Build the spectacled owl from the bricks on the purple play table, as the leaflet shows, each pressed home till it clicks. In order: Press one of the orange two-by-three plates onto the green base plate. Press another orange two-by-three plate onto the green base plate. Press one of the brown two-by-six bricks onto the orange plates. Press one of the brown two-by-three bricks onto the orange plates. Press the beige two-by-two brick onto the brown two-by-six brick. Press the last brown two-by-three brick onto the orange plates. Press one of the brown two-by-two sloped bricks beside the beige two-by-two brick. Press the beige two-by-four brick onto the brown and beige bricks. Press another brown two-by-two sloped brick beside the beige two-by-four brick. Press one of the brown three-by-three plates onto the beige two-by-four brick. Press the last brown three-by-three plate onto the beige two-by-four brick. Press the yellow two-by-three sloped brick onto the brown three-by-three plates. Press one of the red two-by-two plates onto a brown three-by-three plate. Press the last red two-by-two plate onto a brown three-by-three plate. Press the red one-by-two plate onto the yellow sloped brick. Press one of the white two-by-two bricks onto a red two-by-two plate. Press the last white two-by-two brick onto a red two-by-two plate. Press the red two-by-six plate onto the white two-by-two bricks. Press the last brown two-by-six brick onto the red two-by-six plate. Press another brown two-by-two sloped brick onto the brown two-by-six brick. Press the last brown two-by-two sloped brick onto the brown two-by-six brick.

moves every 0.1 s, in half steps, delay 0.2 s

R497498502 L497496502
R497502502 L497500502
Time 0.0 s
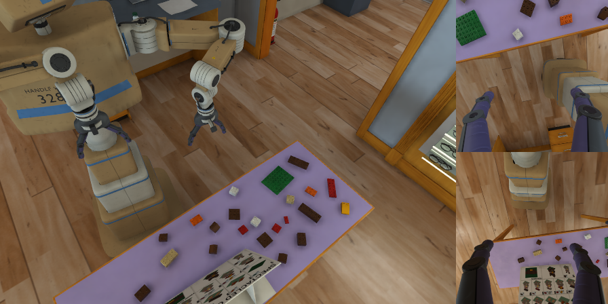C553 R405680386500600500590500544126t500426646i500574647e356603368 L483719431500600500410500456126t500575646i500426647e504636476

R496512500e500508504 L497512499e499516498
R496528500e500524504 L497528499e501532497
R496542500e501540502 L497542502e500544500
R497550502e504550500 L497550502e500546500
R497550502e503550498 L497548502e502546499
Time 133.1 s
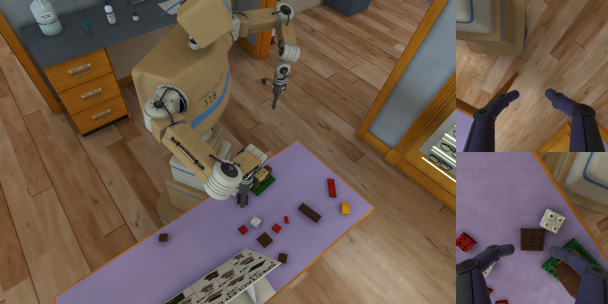C553 R521777394500600500510500599052t500465633i500534634e498676355 L566763525500600500527500596043t500531646i500471647e564670573

R499518498t500505497i500496497
R498506501t500507497i500492498
R497502499t500505497i500496497
Rt500502499i500497499
Rt500500501i500494497
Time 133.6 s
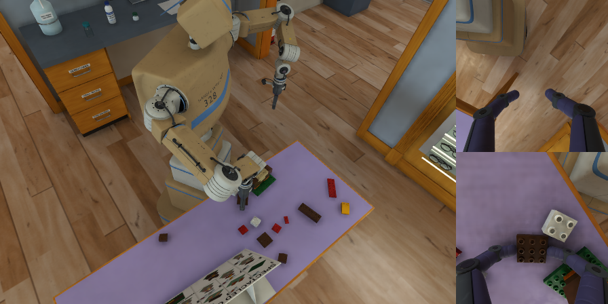C553 R521784394500600500510500599043t500470631i500530632e497682357 L566762525500600500527500596043t500531646i500471647e564670573

hold
Rt500504499i500490498
Ri500493499
Rt500505498
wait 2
R497498499
R497492499
R497470499
R500446500
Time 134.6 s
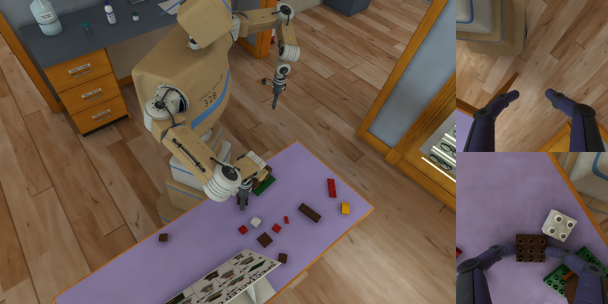C553 R521784394500600500510500599041t500470631i500527630e497682357 L566763525500600500527500596043t500531646i500471647e564671573

R499428503t500505498i500492498
R503418508500494500500t500506497i500491497
R517426527500476500500
R536438549498456501500t500507497i500489496e546454542
R553460573499438503500e566462574
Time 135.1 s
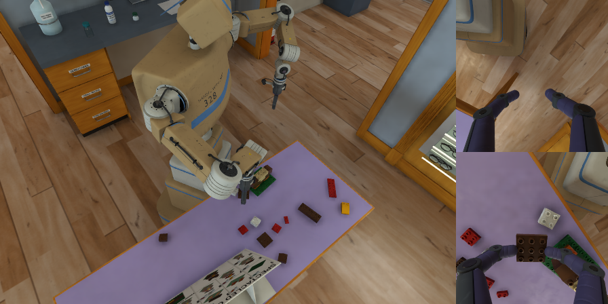C553 R521768395501600500507500600040t500470630i500527631e497674355 L566762525500600500527500596043t500531646i500471647e564670573

R568474589499426503500t500508497i500487495
R572488594500422500500
R566494589500426500500t500509496i500485494
R550506568502444499500
R532512543501464497500t500510496i500483494
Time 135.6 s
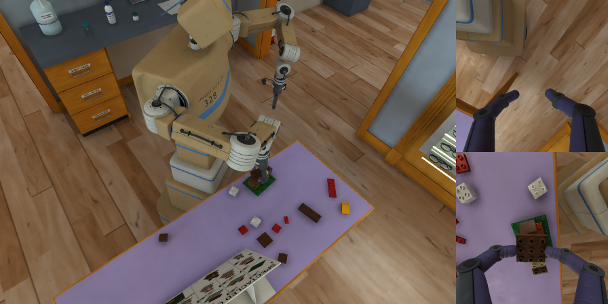C553 R537761416500600500450500586040t500470630i500527631e512666373 L566763526500600500527500596043t500531646i500471647e564671573

R515512519501482497500
R503506505t500512495i500482492
hold
R497498499t500513495i500480491
hold
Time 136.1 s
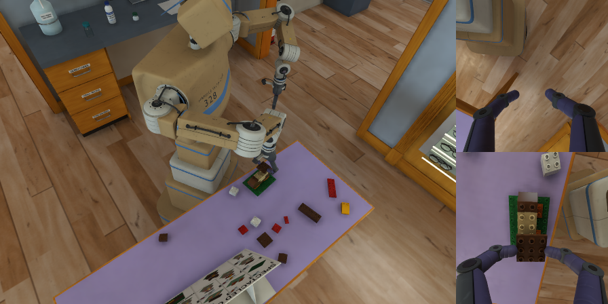C553 R544763424500600500431500572040t500470630i500527632e517667386 L566762525500600500527500596043t500531646i500471647e564671573

Rt500514494i500479489
hold
Rt500515493i500477488
hold
R498498497t500516493i500476487
hold
Rt500517492i500474486
hold
Rt500518492i500473485
Rt500518491i500472484
hold
Rt500519491i500471483
hold
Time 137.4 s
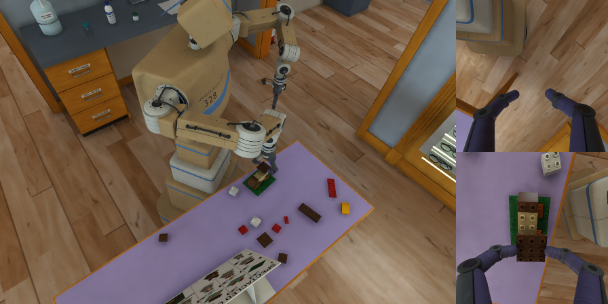C553 R544763424500600500431500572040t500470631i500527632e517667386 L566763526500600500527500596043t500531646i500471647e564671573

Rt500520490i500469482
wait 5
R497498499
R497502499500498500500
R497504499
R497506499
R497506499
R496508500
R496508500
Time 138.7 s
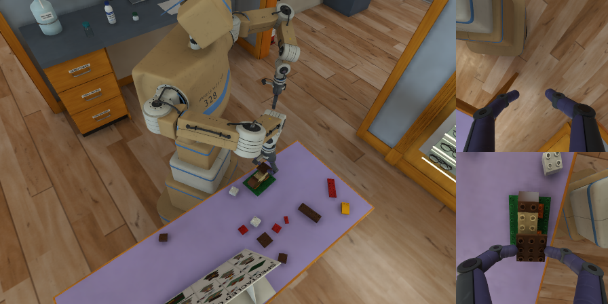C553 R544764424500600500430500572040t500470631i500527632e517668386 L566763526500600500527500596043t500531646i500471647e564671573

R497510499
R497510499
R496510500
hold
hold
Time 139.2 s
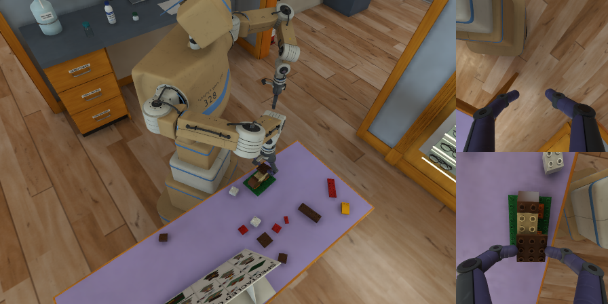C553 R544765424500600500431501572040t500470630i500527632e517668386 L566762526500600500527500596043t500531646i500471647e564671573

R496504500t500515494i500475487
R496500500t500505498i500491497
R496498500t500499500i500501500
R496496500
Rt500497500i500503500
Rt500495502i500506500
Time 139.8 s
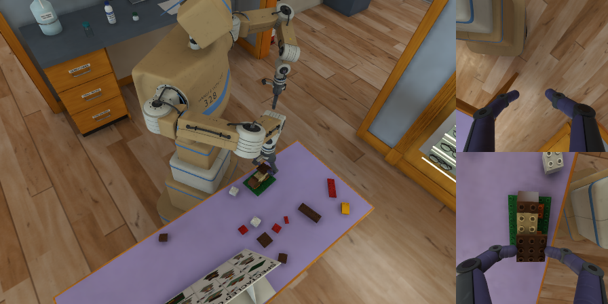C553 R544765424500600500431501572040t500470630i500527632e517668386 L566763525500600500527500596043t500531646i500471647e564671573

Rt500492509i500513511
Rt500492511
hold
Rt500498504i500502502
Rt500498502
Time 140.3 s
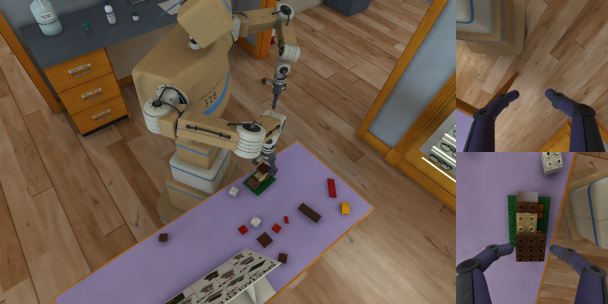C553 R544765424500600500430500572061t500461637i500539640e517668386 L566762526500600500527500596043t500531646i500471647e564671573

Rt500500501
Rt500501499
R497494499t500500499
R497484499t500499500
R497474499
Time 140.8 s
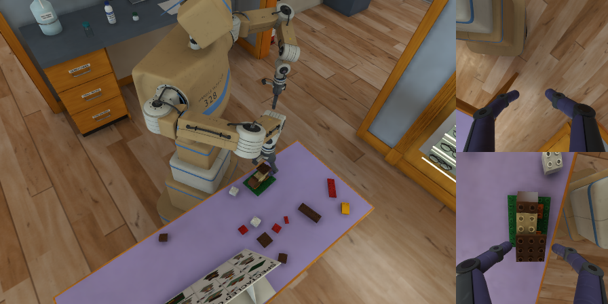C553 R544765424500600500430500572065t500459642i500541642e517668386 L566762526500600500527500596043t500531646i500471647e564671573

R499478498
hold
hold
hold
hold
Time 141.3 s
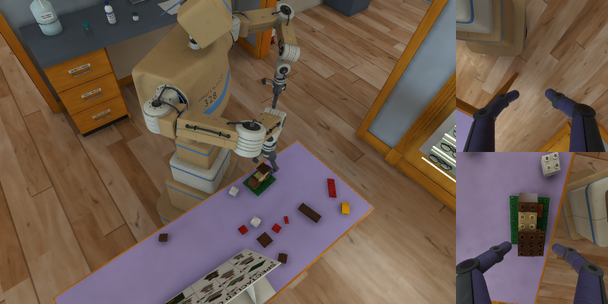C553 R544762424500600500430500572066t500458642i500541642e517666385 L566762526500600500527500596043t500531646i500471647e564671573

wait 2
Rt500505494i500495493
R496496498t500505493
Rt500504494i500495493
R497496499t500502496i500498496
hold
Rt500501500
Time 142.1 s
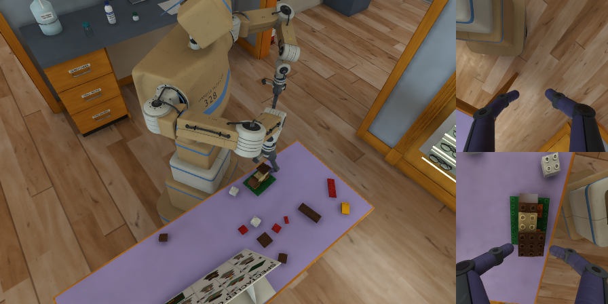C553 R544762424500600500430500572055t500463635i500535635e517666385 L566762526500600500527500596043t500531646i500471647e564671573

Rt500501505i500494498
Rt500498503i500501500
R488498508t500501498i500500501
R476496522i500503501
R472500527t500502496
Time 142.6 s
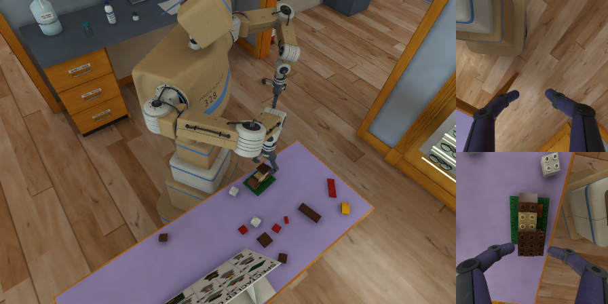C553 R544761424500600500430500572052t500464637i500532633e517666385 L566763526500600500527500596043t500531646i500471647e564671573

R480506517
R490516506
R496524500
R497526499
R496528500t500498502
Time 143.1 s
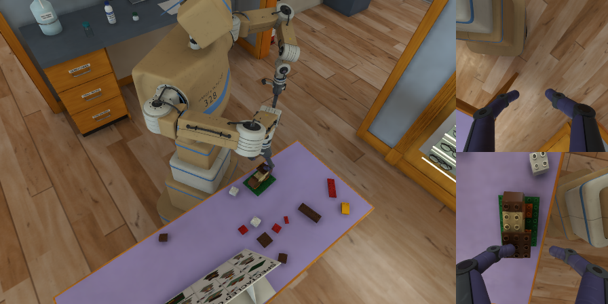C553 R540764428500600500430500572051t500467632i500534634e517668387 L566762526500600500527500596043t500531646i500471647e564671573

R496524500
Rt500498506
R494520502t500497508
hold
Rt500496509
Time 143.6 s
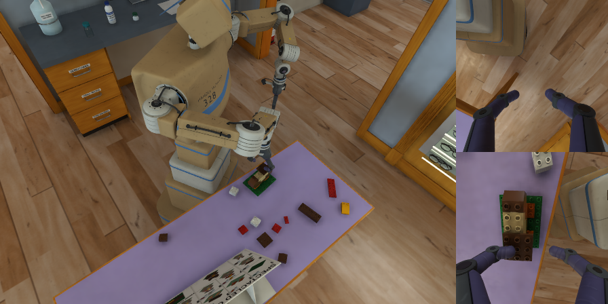C553 R540765428503600497431504572050t500467628i500534634e517669388 L566762526500600500527500596043t500531646i500471647e564671573

R492510503t500493511i500501502
R492492503
R494480502t500492509i500501502
R496476500t500493505
R497480495t500496501e498482494
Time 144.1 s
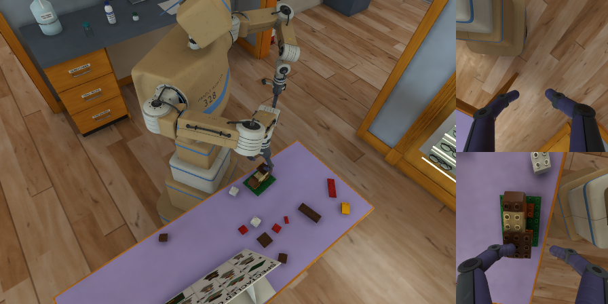C553 R540763428502600498431503572054t500465636i500535635e517668388 L566763526500600500527500596043t500531646i500471647e564671573

R496486493t500502497
R497492473t500504496
R501494442500502500500
R503494408
R503498385500504500500
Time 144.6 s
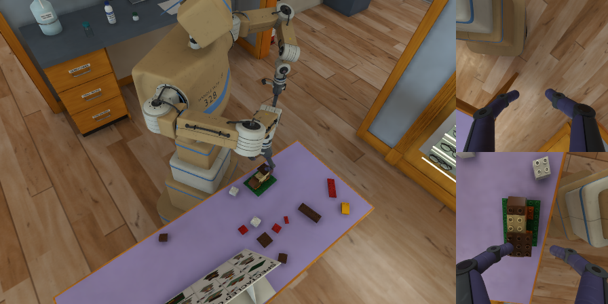C553 R540760425500600500430501572056t500463636i500536636e517665385 L566762526500600500527501596043t500531646i500471647e564670573

R502506376t500502499i500499500
R500512370500504500500t500504500i500493498
R499518368t500500499i500499498
R499520368500504500500t500501500i500497499e458504446
R498522371t500505498i500492498e463506457
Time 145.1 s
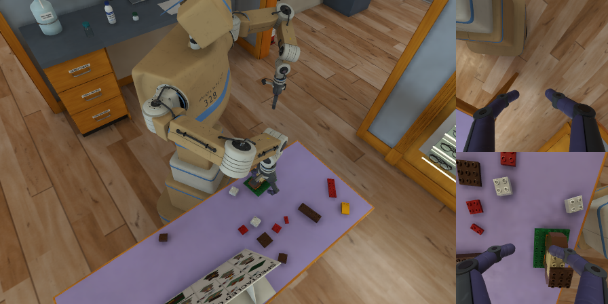C553 R541762394500600500433500574050t500466635i500533635e508664366 L566762525500600500527500596043t500531646i500471647e564670573

R497522369499504498500t500501500i500500499e468506464
R496526375499504498500t500499498i500503499
R497526376
R497526398499502498500t500498499
R497524428499502498500e494536499
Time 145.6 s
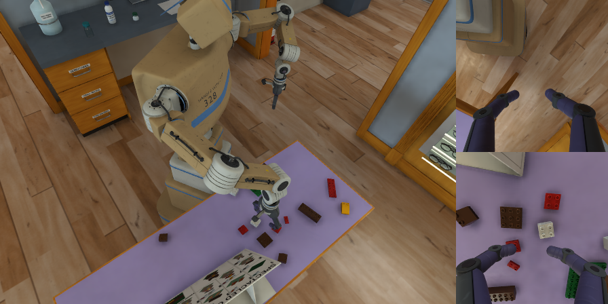C553 R541769361500600500435500576048t500467633i500532633e498665354 L566762525500600500527500596043t500531646i500471647e564670573

R498520459
R496512483
R499504498
R498500501
hold
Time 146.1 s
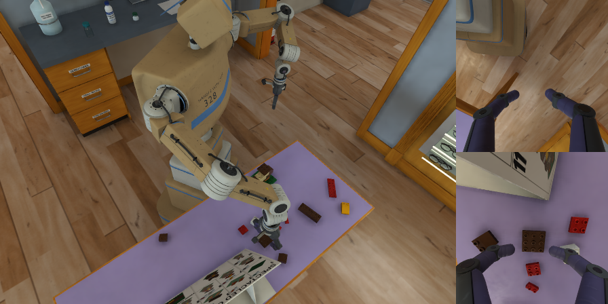C553 R541774347500600500436500577052t500465633i500534633e496672353 L566762525500600500527500596043t500531646i500471647e564670573

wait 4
R498496504
hold
hold
hold
R498498501500498500500
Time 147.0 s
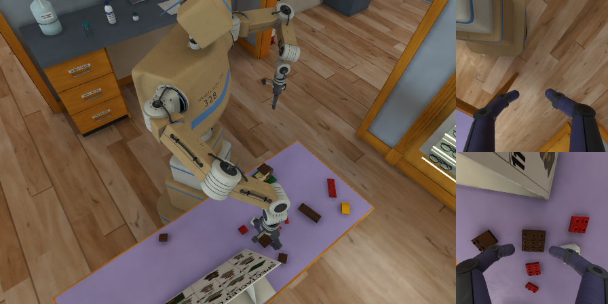C553 R541774348500600500436500577052t500465633i500534633e496672353 L566762525500600500527500596043t500531646i500471647e564670573

R498498501500492500500
R497496502500472500500
R497494502500452500500e502500503
R498492504500432500500
R498494504500420500500e505502504
R500492504500414500500
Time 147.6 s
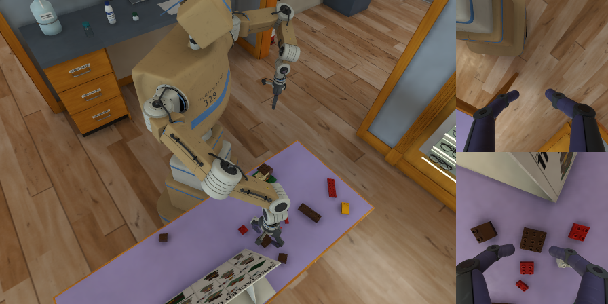C553 R541774348500600500419500558052t500465633i500534633e496671353 L566762525500600500527500596043t500531646i500471647e564670573

R498492504500412500500e502500503
R499490503500412500500e502502503
R497492502500414500500e502498503
R499494503499416498500e507500503
R500498504499422498500
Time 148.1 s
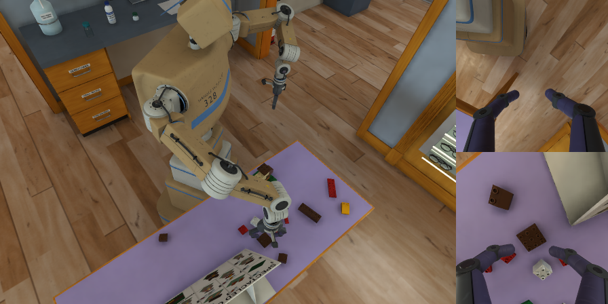C553 R542772349500600500401500485052t500465633i500534633e496671353 L566762525500600500527500596043t500531646i500471647e564670573

R498506504500442500500e504512507
R498510501500462500500
R496510500500482500500
R497504502
hold
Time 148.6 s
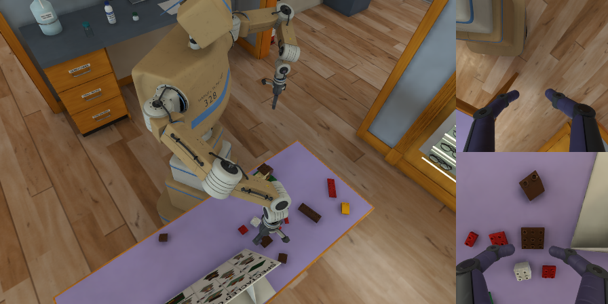C553 R542774349500600500422500437052t500465633i500534633e497671354 L566762525500600500527500596043t500531646i500471647e564670573

R497498499500500500500
hold
hold
R497500499
R497504499
R497516499
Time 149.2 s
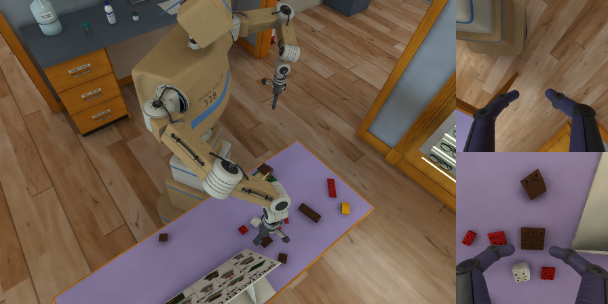C553 R542775349500600500423500436052t500465633i500534633e497672354 L566762525500600500527500596043t500531646i500471647e564670573

R497526499
R497534499
R497534499
R497522499
R497510502t500504497i500496497
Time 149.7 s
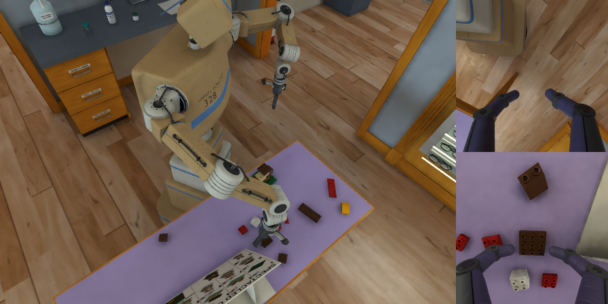C553 R542780349500600500423500436052t500465633i500534633e498676356 L566762525500600500527500596043t500531646i500471647e564670573

R496504500t500506498i500492498
R497502499t500505498i500496498
Rt500502499i500497499
Rt500500501i500494497
Rt500500501
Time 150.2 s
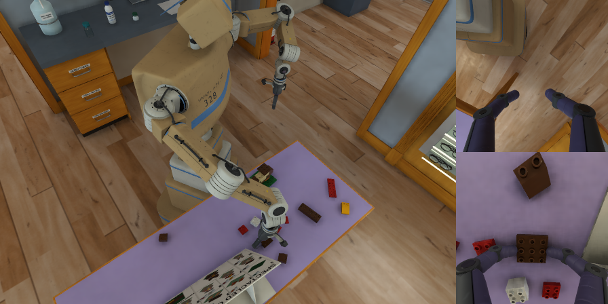C553 R542784349500600500423500436043t500470631i500529631e499679358 L566762525500600500527500596043t500531646i500471647e564670573

Rt500504498i500491498
hold
Ri500494500
Ri500493499
Rt500505498
Ri500492498
R497496502
R497490502t500506498i500490498
R496470505500502500500t500507497i500489497
R496450512500508500500t500508497i500488496
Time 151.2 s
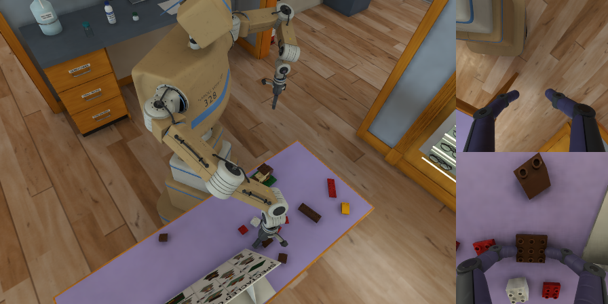C553 R542784349500600500423500436041t500470630i500527630e499679358 L566762525500600500527500596043t500531646i500471647e564670573

R494442539500526500500t500509497i500487495
R489444569500544500500i500486495
R486452597500562500500i500485494
R486460616503576501500t500510496i500484493
R485464626503584501500
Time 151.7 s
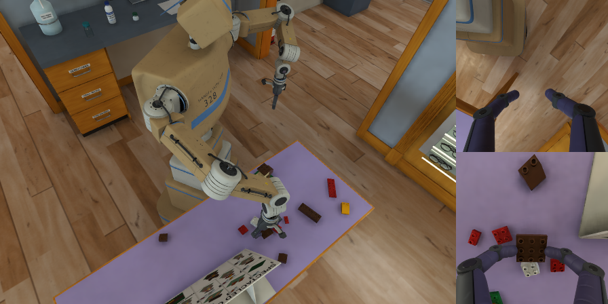C553 R541773357500600499413500451040t500470630i500527631e496671353 L566762525500600500527500596043t500531646i500471647e564670573

R486466627501584502500t500511495i500482492
R486470627501584502500e541496543
R484472631501586502500t500512495i500481491e553480557
R482478625501582502500e557476568
R484486617501576502500t500513494i500479490e552488571
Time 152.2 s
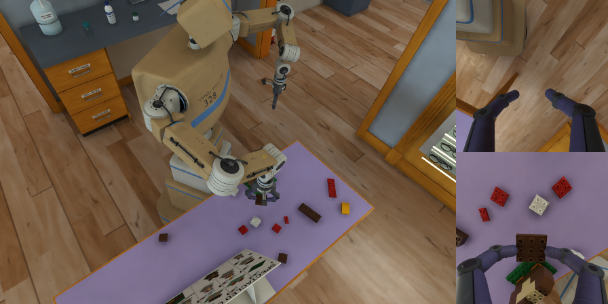C553 R538764388501600499402501519040t500470630i500527631e500671358 L566762525500600500527500596043t500531646i500471647e564670573

R486498587503560501500e535504556
R490508559503540501500t500514494i500478489
R494510528503520501500
R496506509t500515493i500476488
hold
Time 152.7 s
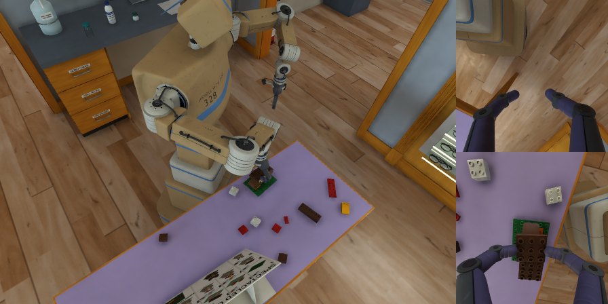C553 R535762413500600499429501570040t500470630i500527631e511669372 L566762526500600499527501596043t500531646i500471647e564670573

Rt500517493i500475487
Rt500517492i500474486
hold
Rt500518491i500473485
hold
R498498497t500519491i500471484
hold
Rt500520490i500470482
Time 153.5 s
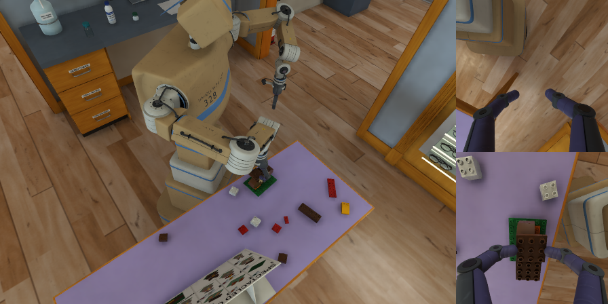C553 R535763415500600500431500572040t500470631i500527631e511670373 L566762526500600500527500596043t500531646i500471647e564670573

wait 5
R500500500500502500500
R503500501
R503500501500502500500
R502500499499502498500
R500504500
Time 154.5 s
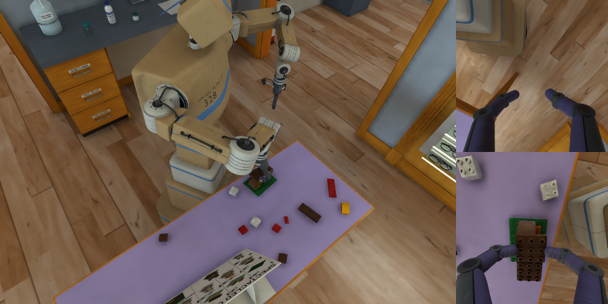C553 R535764415500600500431500573040t500470631i500527631e512671373 L566762526500600500527500596043t500531646i500471647e564670573

R498504501
R498502501
R498502501
R498504501
R497506499
